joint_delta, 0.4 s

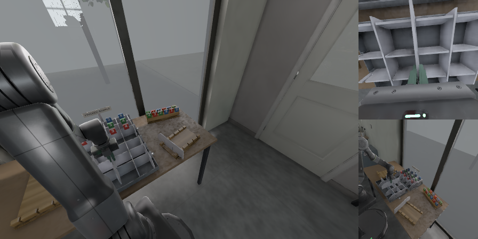R joints 7 28 107 0 46 8, 420 -107 117, -3 0 -100, -25 -97 1, 4. Torso joints 448. Base. Head -49 38. Camera -112 -65 702, 52 -59 -62, -75 -66 0

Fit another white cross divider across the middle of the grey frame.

R501523507500470499496 B500500500
